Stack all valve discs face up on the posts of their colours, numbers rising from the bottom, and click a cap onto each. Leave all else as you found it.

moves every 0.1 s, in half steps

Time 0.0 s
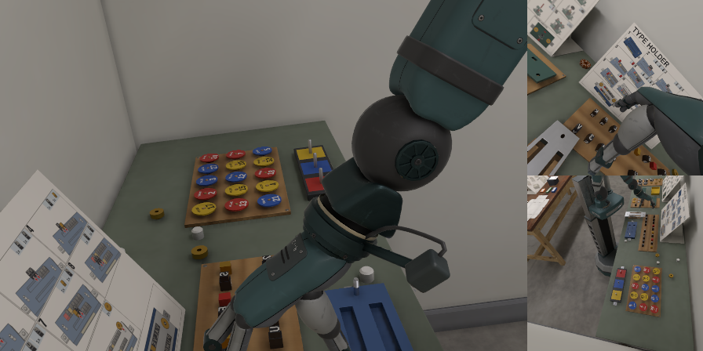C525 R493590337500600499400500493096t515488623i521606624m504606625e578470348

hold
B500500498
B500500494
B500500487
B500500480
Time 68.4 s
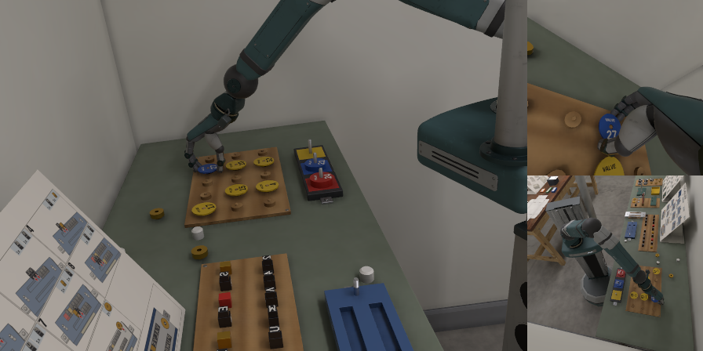C525 R452620530500600500408500539047t515516624i521578626m504577626e543512495

Rt500504500i500494500m500494500
Rt500499500i500499500m500494500
Rt500502500i500499500m500499500
Rt500508499i500497499m500500499
Rt501512499i500493499m500499499
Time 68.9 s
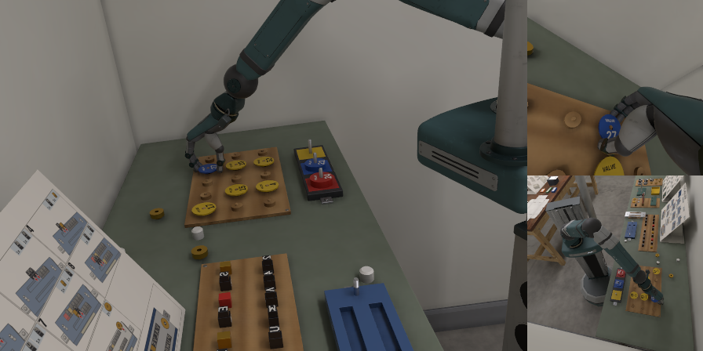C525 R452620530500600500408500539044t515516624i521576626m504576626e543512495

Rm500497499
Rt501511499i499492499m500495499
hold
hold
Rt500511498
hold
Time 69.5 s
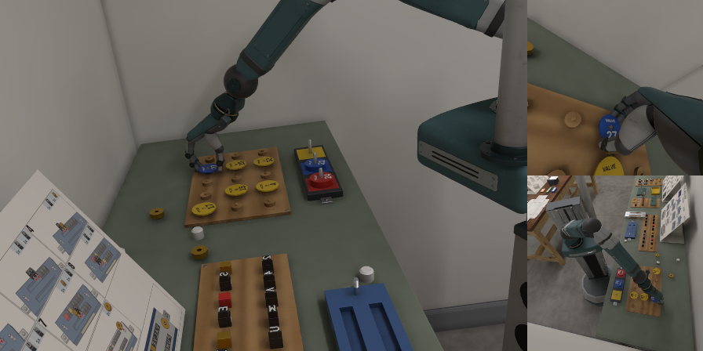C525 R452620530500600500408500539043t515517625i521575626m503575625e543512495

R500498500
R500494500
R503476501
R506452499
R529440494
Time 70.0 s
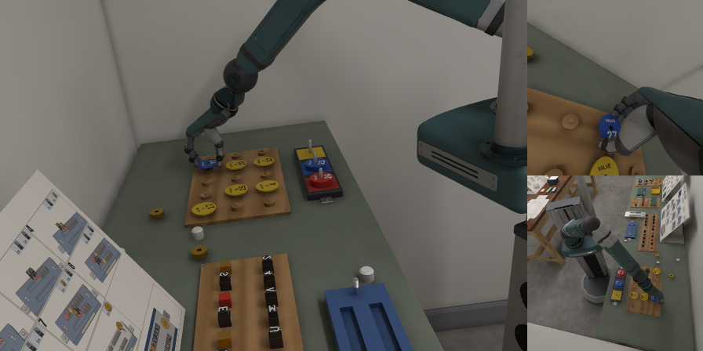C525 R452615530500600500408500539043t515517624i521575626m503575625e544509494

R564446487500502500500
R596464482500504500500
R610484478500504500500
R615496477499504498500
R617502476499506498500
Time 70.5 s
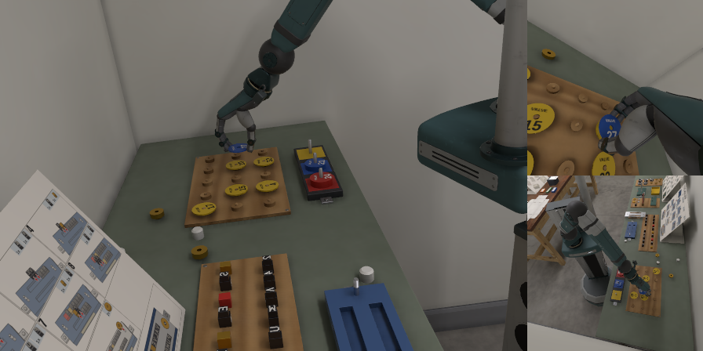C525 R475607525499600500409499542043t515517624i521575626m503575625e559491490

R617502476499506498500
R617500476499506498500
R615502477499506498500
R615504477499508498500
R601508481
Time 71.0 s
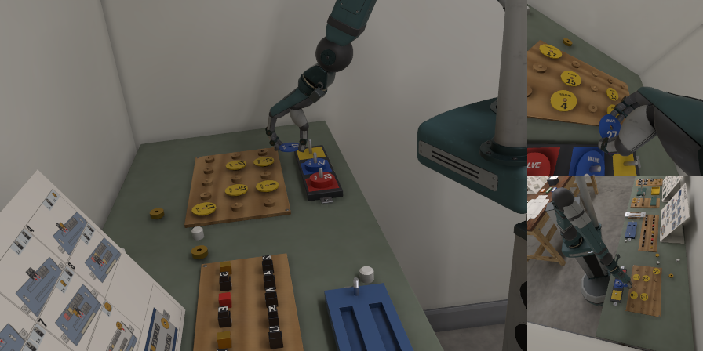C525 R504607518499600500412499547043t515517624i521575626m503575625e573480486

R576514487499506498500
R547516493
hold
R505502501
hold
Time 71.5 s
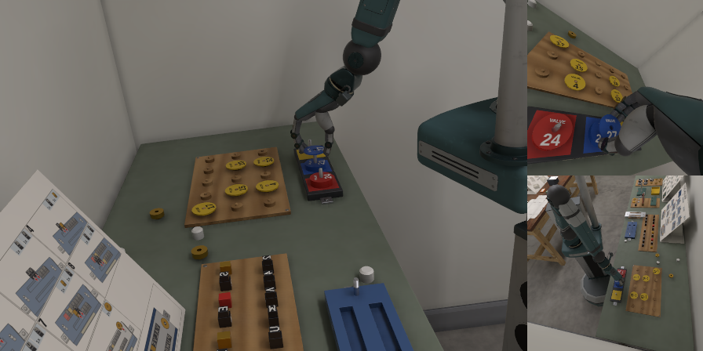C525 R515610516499600500413499550043t515517624i521575626m503575625e577479485

hold
hold
R500502500
R500506500
R500510500
R500514500
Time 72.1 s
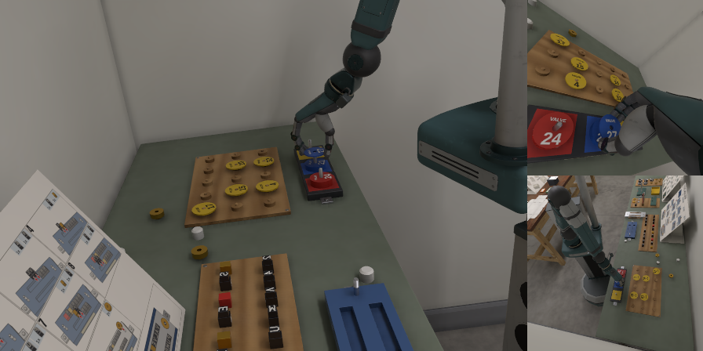C525 R515611516500600500413500550043t515517624i521575626m503575625e576479486

R500520500
R500526500t500508499i500495499m501497499
R500524500t500503500i500498500m500499500
R500518500t500499500i500501500m500501500
R500510500t500497500i500503500m500503500
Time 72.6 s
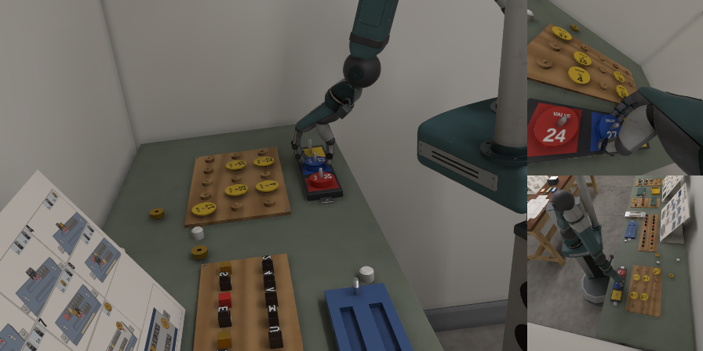C525 R515617516500600500413500550046t515515624i521576626m504576626e571482488

Rt500495500i500505500m500505500
Rt500496500
Rt500499500m500503500
R500496500
R500474500
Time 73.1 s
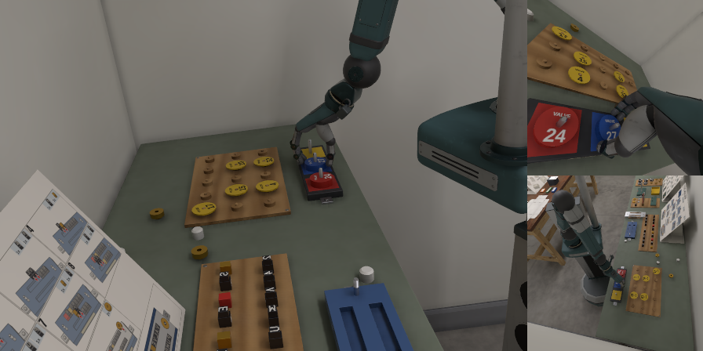C525 R515616516500600500413500550053t515512624i521581626m504581626e571482489

R494452494500498500500
R468448477500490500500
R436460457500482500500
R415480444500478500500
R410496440500478500500
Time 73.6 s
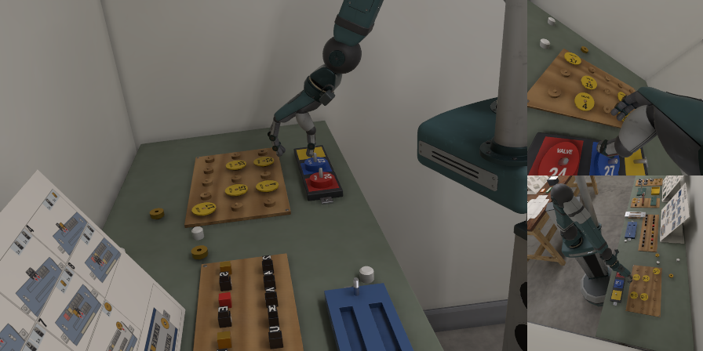C525 R502607507500600500408500538053t515512624i521581626m504581626e574479482

R412512439500480500500
R418528442500482500500
R445546459500488500500
R475558478
R492546491
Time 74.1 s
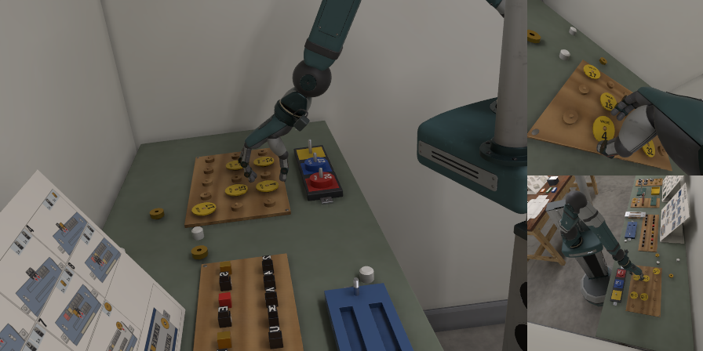C525 R488617498501600500404501528053t515512624i521581626m504581626e560487481

R498528497
R501514497
R502510499
R500506500
R500502500500500500500
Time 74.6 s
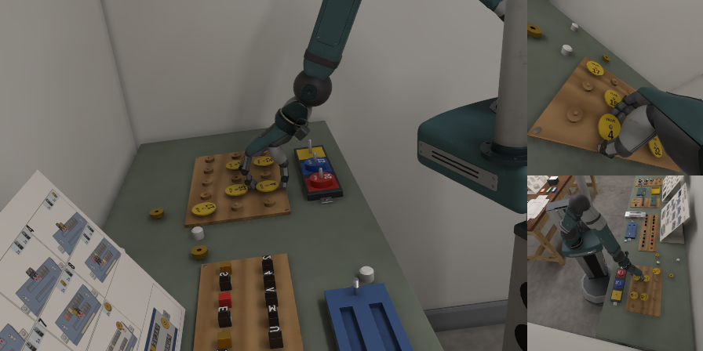C525 R487620498500600500404500528053t515512624i521581626m504581626e557490482

hold
hold
R500500500t500506500i500495500m500495500
R500502500
Ri500495500m500494500
Rt500499500i500499500m500494500
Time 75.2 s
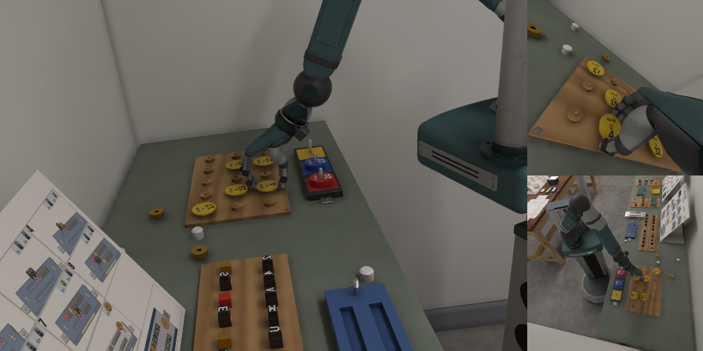C525 R487620498500600500404500528045t515516625i521577626m504576626e557490482

Rt500501500i500498500m500499500
Rt500505499i500496499
Rt501510499i500494499m501499499
Rt501512499i500493499m501497499
R500496500
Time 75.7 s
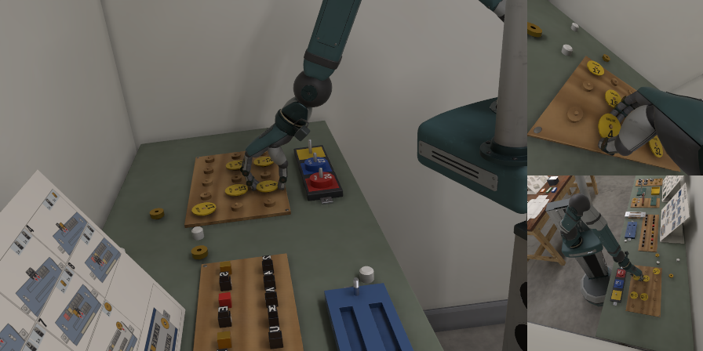C525 R487620498500600500404500528043t515517624i521576625m504575625e557490482

R500488500t501511498i500492499m500496499
R501466502
R506448506500502500500
R523444530500508500500
R541452560500516500500
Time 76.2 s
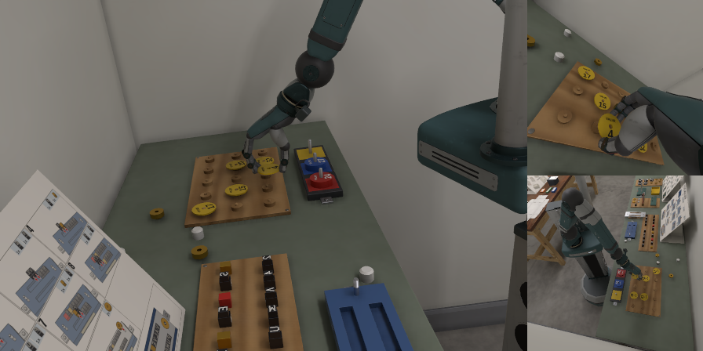C525 R490610502500600500405500532043t515518624i522576625m504575625e564485481

R553472580500522500500
R558488589500524500500
R560498592500524500500
R561500594502526499500
R564504595502526499500
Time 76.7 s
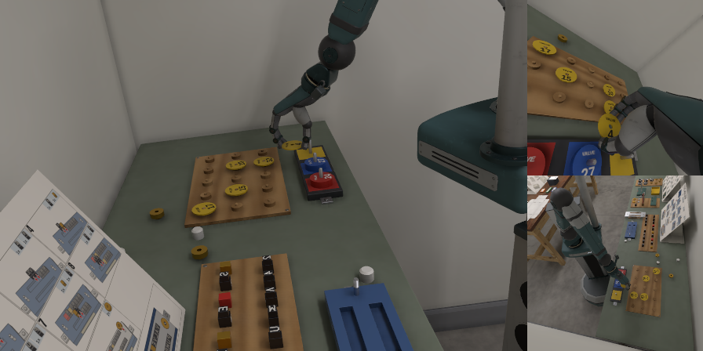C525 R505607523500600500414500551043t515518624i522576625m504575625e573481487

R559504590502524499500
R548510572502518499500
R533516550502514499500
R519514528
hold
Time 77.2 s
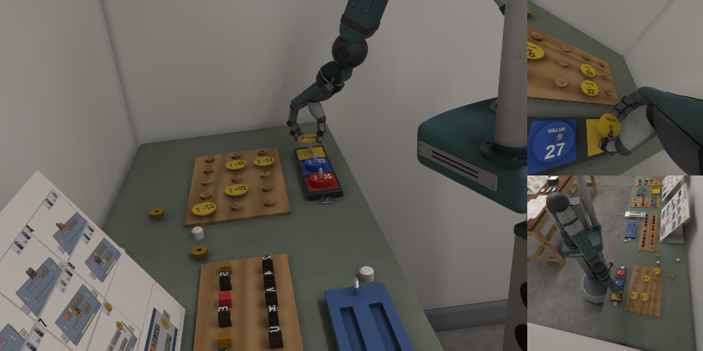C525 R514610536500600500421500562043t515518624i522576625m504575625e575482493

hold
hold
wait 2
R502498503
R504498507500502500500
R503502505
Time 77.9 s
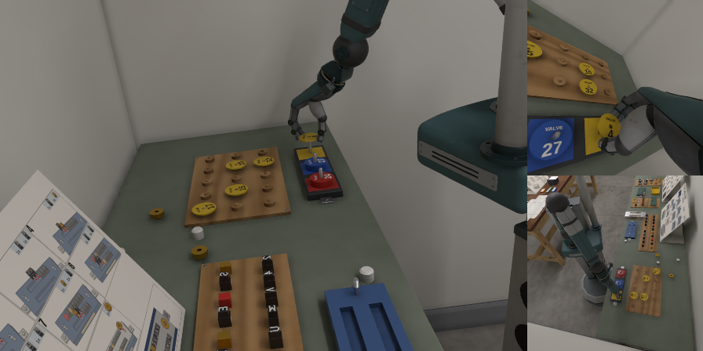C525 R515610537500600500422500562043t515518624i522576625m504575625e576482494

R501504502
R500508500
R500514500
R501526502
R500532500t501508499i499494499m500497499
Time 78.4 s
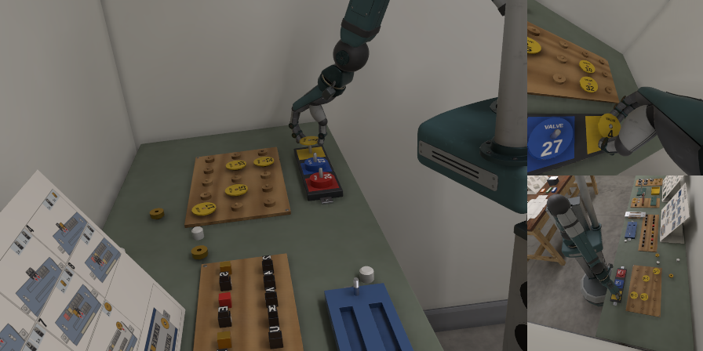C525 R515613538500600500422500562043t515518624i522576625m504575625e573484496

R500532500t500503500i500498500m500499500
R500524500t500499500i500501500m500501500
R500514500t500497500i500503500m500504500
Rt500495500i500505500m500505500
Rt500495500i500506500m500507500
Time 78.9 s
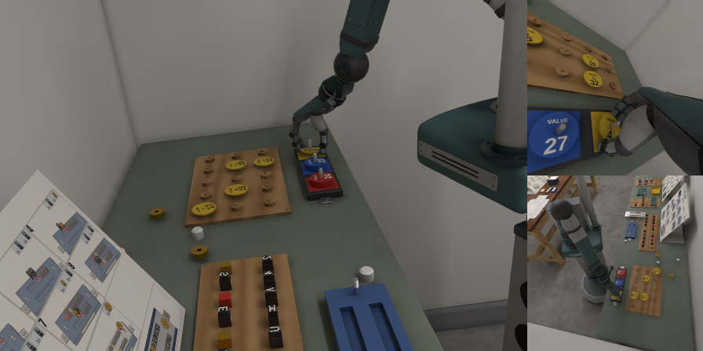C525 R515618538500600500422500562049t515514624i522578625m504578625e570487498

Ri500505500m500504500
Rt500499500i499504500
R500486500m500501500
R500460500i499501500
R480442498500496500500i500499500
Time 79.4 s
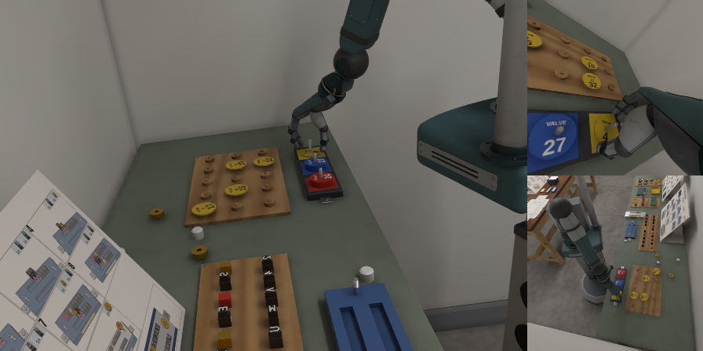C525 R515615538500600500422500562057t515511624i521584626m504582625e572485496

R443446490500490500500i500498500
R410462486499486498500
R392484483499484498500
R387496479500484500500
R386500478501484502500
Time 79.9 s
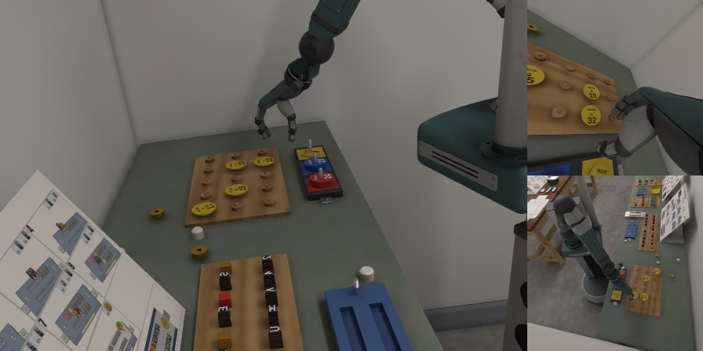C525 R493607535501600500415501553056t515511624i521582626m504582625e567486493

R387508479501486502500
R390520480499488503500
R411536484498490501500
R449554489
R480554494501498502500
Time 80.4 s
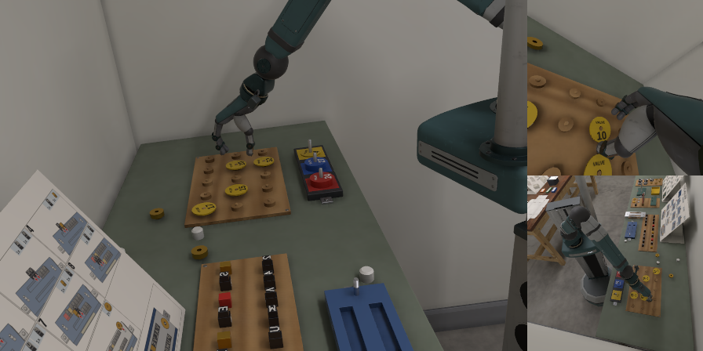C525 R469614531501600500410501544056t515511624i521582626m504582625e553499494

R496540498
R499522498
R502512499
R500506500
hold
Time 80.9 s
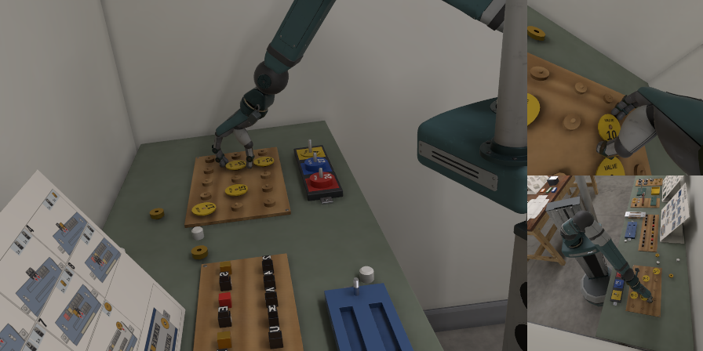C525 R469620531500600500410500544056t515511624i521582626m504582625e550502495

hold
hold
R502502499t500505500i500495500m500495500
R500504500
Rt500505500i500495500m500495500
Rt500504500i500495500m500495500
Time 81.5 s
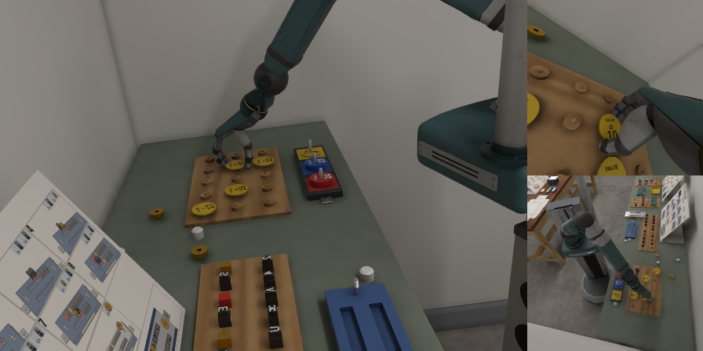C525 R468620531500600500410500544047t515516624i521578626m504577625e550503496

Rt500504500i500495500m500495500
Rt500499500i500499500m501500500
Rt500504499i500498499m500500499
Rt501509499i500496499m500499499
R500496500t501512498i500494499m500497499
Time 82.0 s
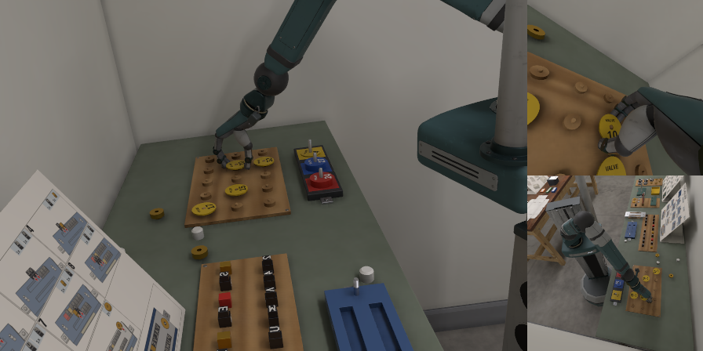C525 R468620531500600500410500544044t515517624i521576625m504576625e550503496

R500488500t501510499
R503468501t500510499i500492499m500495500
R510450501
R536442506500504500500
R567448511500508500500i500494499m500496499
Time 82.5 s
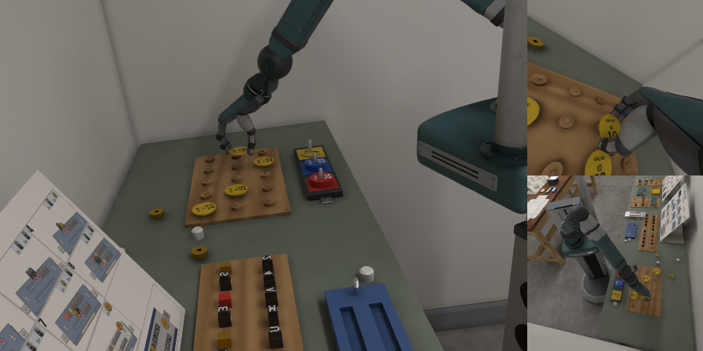C525 R473610532500600500411500545043t515517624i521575625m504575626e555496494

R590468514500510500500
R601488516500512500500
R606498518499514498500
R607500519499514498500
R605502519499516498500
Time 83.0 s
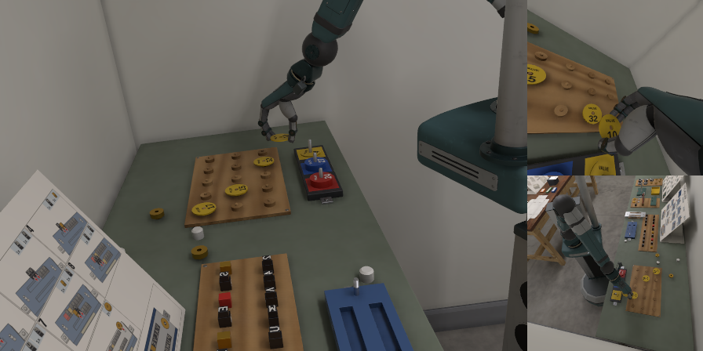C525 R500607535499600500417499556043t515517624i522575625m504575625e569485493

R599506517499516498500
R579512515499512498500
R554516512502508499500
R526512508
R509504504
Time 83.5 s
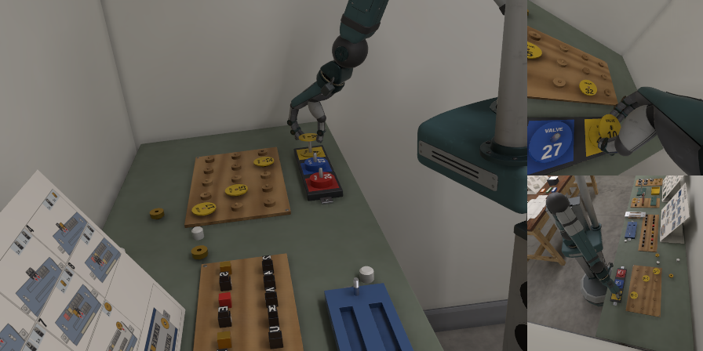C525 R514610537499600500422499562043t515517624i522575625m504575625e575482494

hold
hold
R501500502
hold
R501500502
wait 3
R500502500
R499504498t501511499
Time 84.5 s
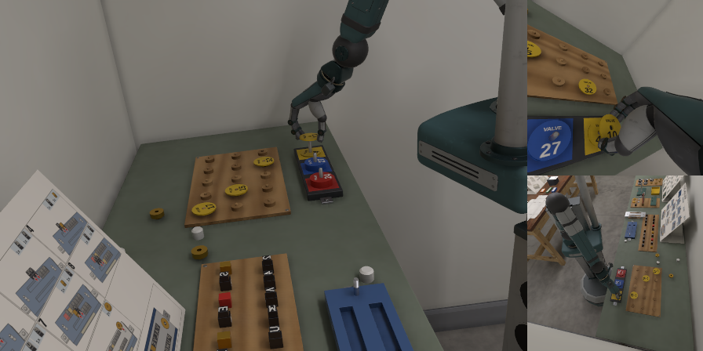C525 R515610538500600500422500562043t515517624i522575625m504575625e575482494

R499508498
R500514500
R500526500
R500532500t501508499i499495500m500497499
R500530500t500503500i500498500m500499500
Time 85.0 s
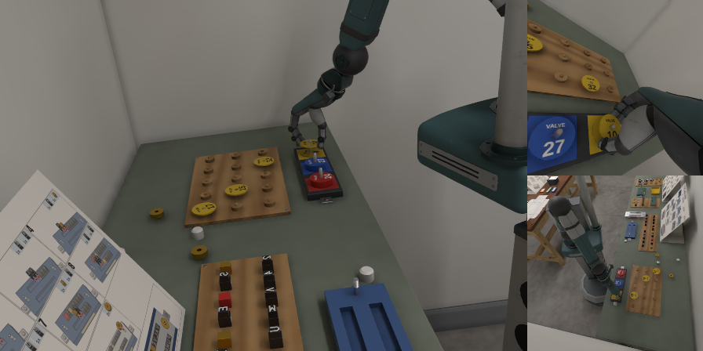C525 R514615537500600500422500562043t516517625i521575625m504575625e572485497

R500524500t500499500i500501500m500501500
R500514500t500497500i500503500m500503500
Rt500495500i500505500m500505500
Rt500495500i500505500m500507500
Rm500506500
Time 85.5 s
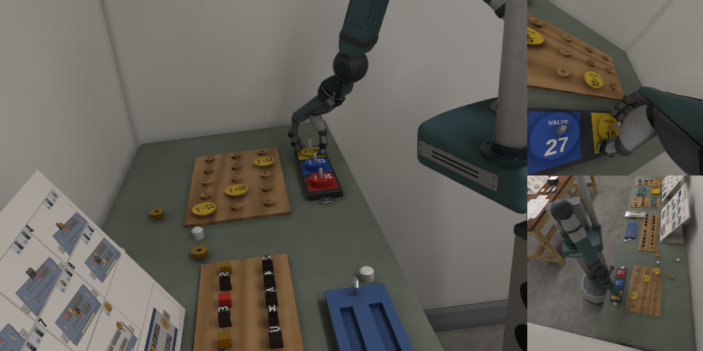C525 R514618537500600500422500562053t516512625i521580626m504580625e570487498

R500496500
R500472500m501503500
R495448496500498500500t499500500m501500500
R471442471500490500500t500501500m500498500
R444454445500482500500
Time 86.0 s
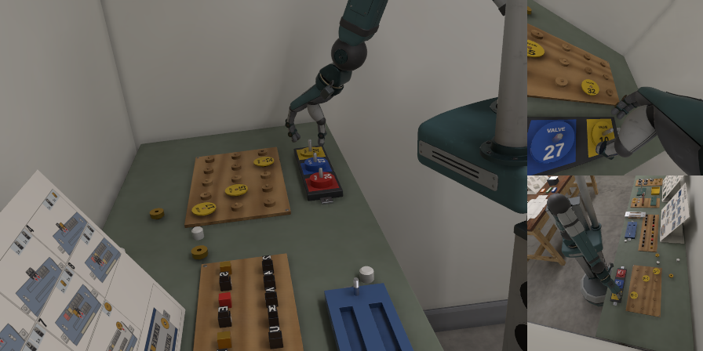C525 R512610535500600500420499560057t515510625i521582625m504583625e574482493

R423474430499476498500
R416490422499476498500
R415500418498476501500
R413502414499476503500
R413502414498476501500
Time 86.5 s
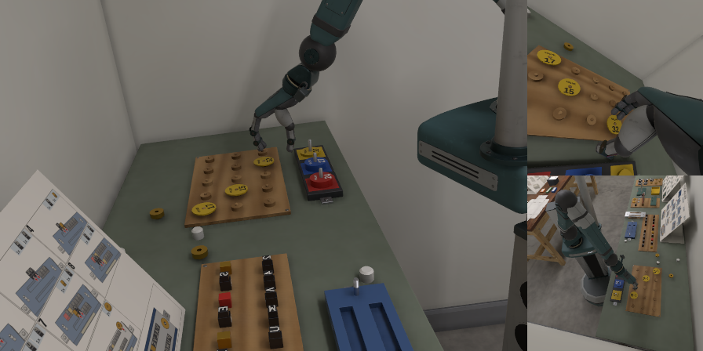C525 R491607517500600500409500541056t515511625i521582625m504582625e567484486

R413502414500478500500
R414512416498478501500
R422526421499480503500
R446546446499488503500
R474558472498494501500
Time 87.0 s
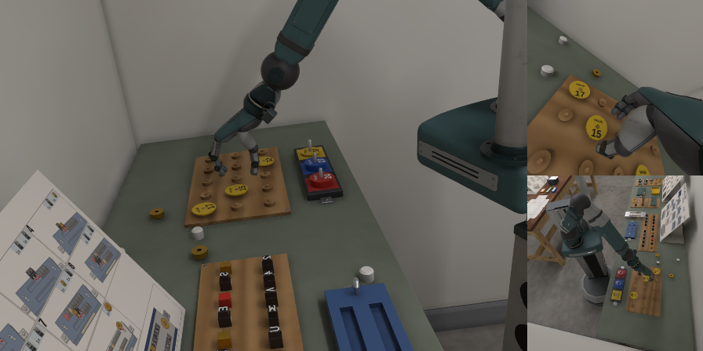C525 R472612498500600500403500525056t515511625i521582625m504582625e555491481

R491550489
R499530494
R501516497
R500510500
hold
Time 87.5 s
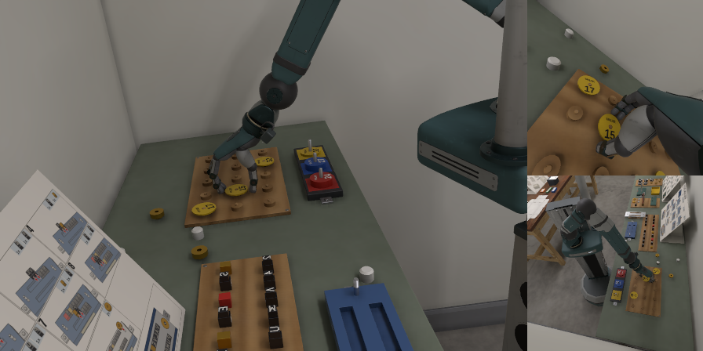C525 R470620497500600500403500524056t515511625i521582625m504582625e550496481

hold
hold
R502500499t500504500i500495500m500495500
hold
Rt500504500i500495500m500495500
Rt500504500i500495500m500495500
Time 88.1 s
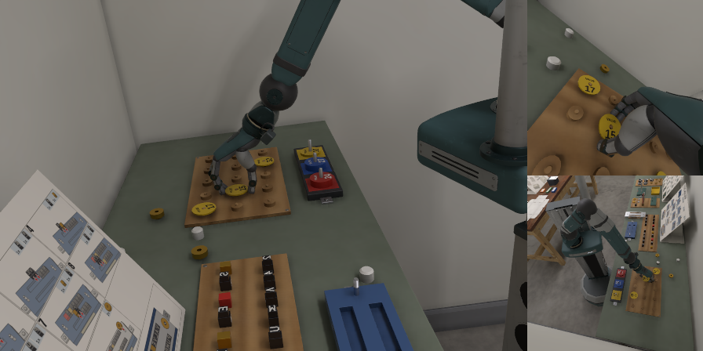C525 R470620497500600500403500524048t515515625i521577626m504577625e550496481

Rt500504500i500495500m500495500
Rt500499500i499500500m500495500
Rt500503499i500498499m500499499
Rt500507499i500495499m500499499
R503496501t500512498i500493499m500498499
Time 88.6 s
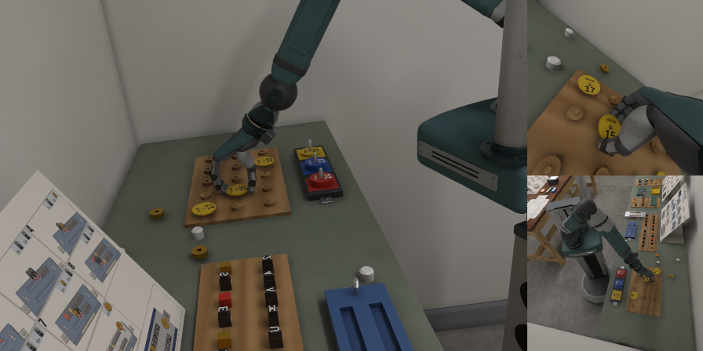C525 R470620497500600500403500524044t515516624i521575625m504574625e550496481

R501488502i499493499m500497499
R501466502i499492499m500496499
R509448507500502500500t501510499
R531442528500506500500
R554452551500512500500i500492499
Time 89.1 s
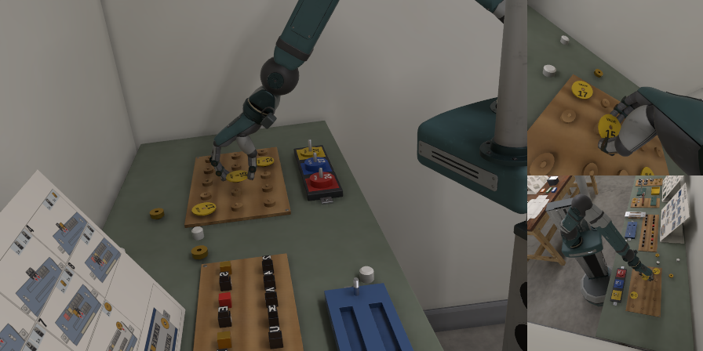C525 R473611499500600500403500526043t515517624i521575625m504574625e556490481

R571470567500518500500
R577490573500520500500
R579500576500520500500
R581502580501522497500
R582500581499522498500
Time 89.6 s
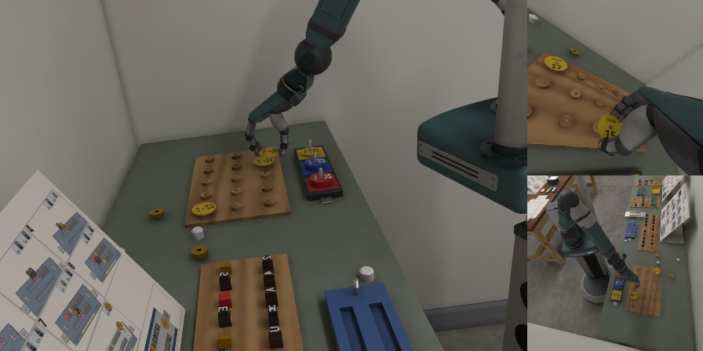C525 R492607517500600500410500543043t515516624i521575625m504574625e567484486

R584500580500524500500
R581500580500524500500
R578504575502522499500
R562510561502518499500
R545516543500514500500
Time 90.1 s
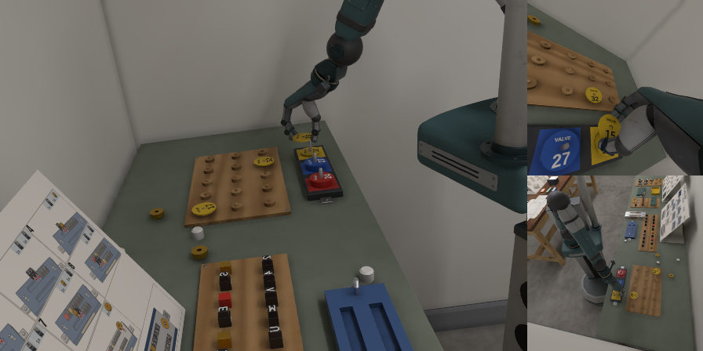C525 R512608534499600500420499560043t515516624i521575625m504574625e575481492

R523512526
hold
R503500505502500499500
hold
hold
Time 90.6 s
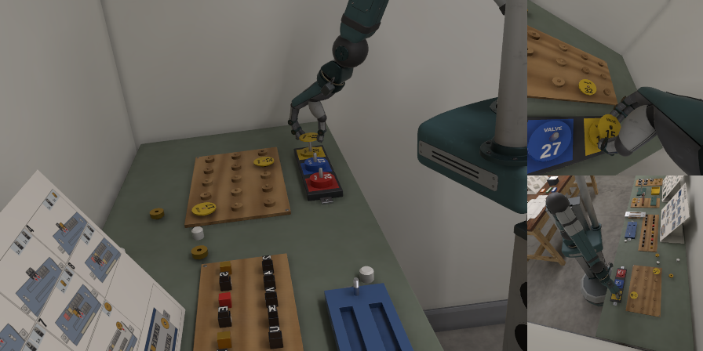C525 R514610538500600500422500562043t515516624i521575625m504574625e575482494

R501502502
R501504502
R500508500
R500514500
R500524500
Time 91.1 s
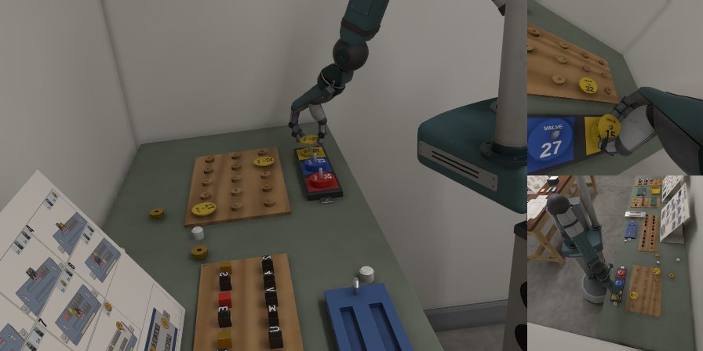C525 R515612538500600500422500562043t515516624i521575625m504574625e574483495

R500532500t501508499i500494499m500497500
R500532500t500503500i500498500m500499500
R500526500t500499500i500501500m500501500
R502514499500500500500t500497500i500503500m500503500
Rt500495500i500505500m500505500
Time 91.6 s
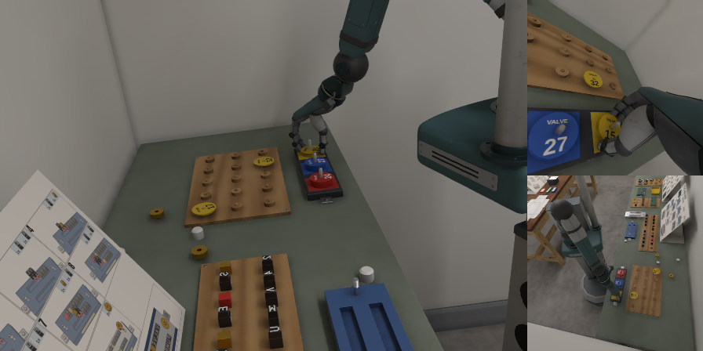C525 R515618538500600500422500562047t515514624i521577625m504576625e570487498

Rt500495500i500507500m500507500
Ri500506500m500507500
R498496501t500500499i499505500m501506500
R498472501t500501500
R494448494500498500500i500499500m501500500
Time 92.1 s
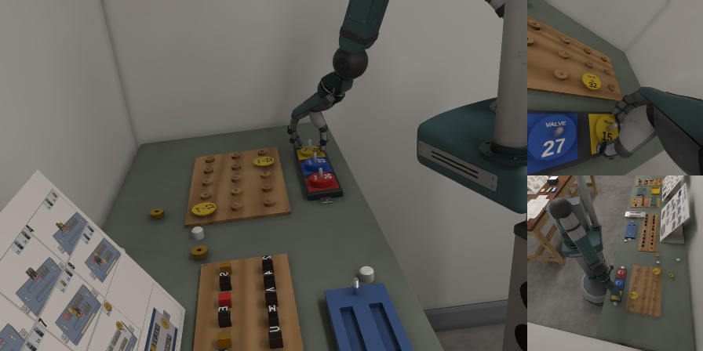C525 R514615538500600500422500562058t515511624i521584626m504584625e571486497

R473442470500490500500m500498500
R445454444500482500500i500498500
R425474426499476498500
R418490419499474498500i500499500
R416500415500474500500
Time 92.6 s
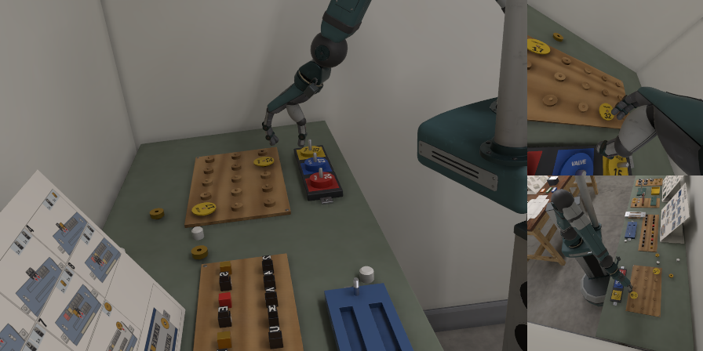C525 R499607522501600500412500547056t515511624i521582626m504582625e572482488

R415502413498476501500
R414500412498478501500
R415500413498478501500
R417500412501478502500
R417500412501478502500
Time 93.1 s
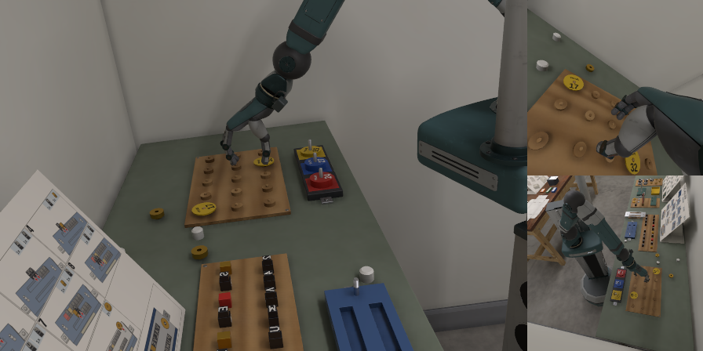C525 R477606501500600500404500528056t515511624i521582626m504582625e562486481

R416502411498480501500
R417504412498482501500
R418512414498482501500
R425526422501484502500
R448546445501488502500
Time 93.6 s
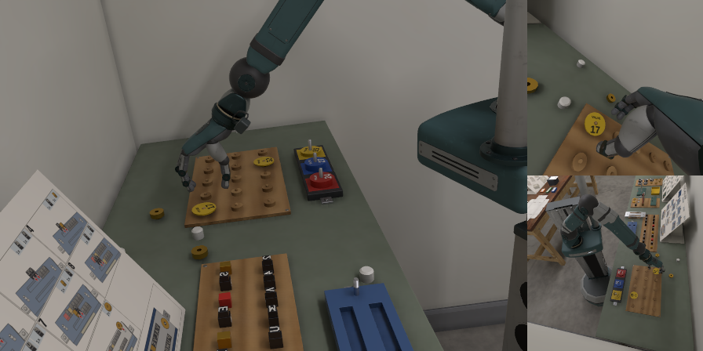C525 R456610481501600500401501512056t515511624i521582626m504582625e550495474

R475560471
R493548488
R498530497
R500514500
R500510500
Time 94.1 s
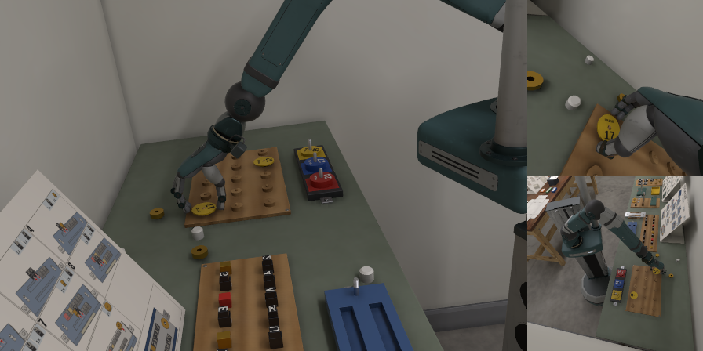C525 R454619479500600500401500511056t515511624i521582626m504582625e543502473

hold
R502502499500500500500
hold
hold
Rt500505500i500495500m500495500
R503502501
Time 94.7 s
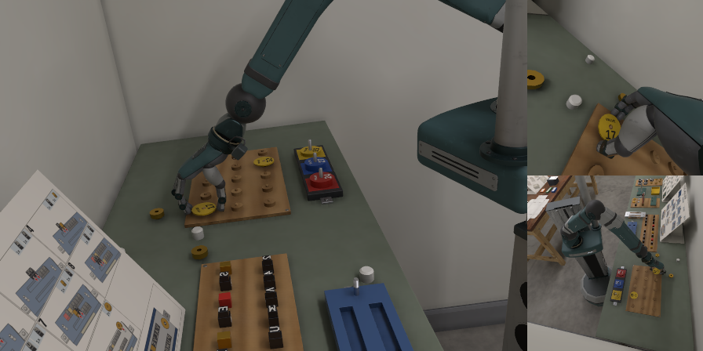C525 R454620479500600500401500511051t515514624i521579626m504580625e543503473

Ri500495500m500495500
Rt500504500i500495500m500495500
R500500500t500499500i500499500m500495500
Rm500498500
Rt500504499i500497499m500500499
